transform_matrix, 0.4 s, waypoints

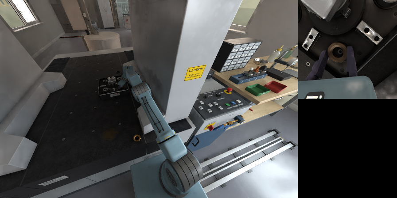R 837 147 68, 32 39 -86, 76 -65 0, 45. Base. Camera 17 158 636, 68 -23 -70, -32 -95 0
matrix: 0.561 0.762 0.324 0.837 0.657 -0.647 0.387 0.147 0.504 -0.004 -0.863 0.068; gripper: 0.045
base: 0.000 0.000 0.000

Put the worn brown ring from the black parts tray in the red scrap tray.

matrix: 0.563 0.756 0.333 0.839 0.656 -0.654 0.377 0.144 0.503 0.007 -0.864 0.074; gripper: 0.036
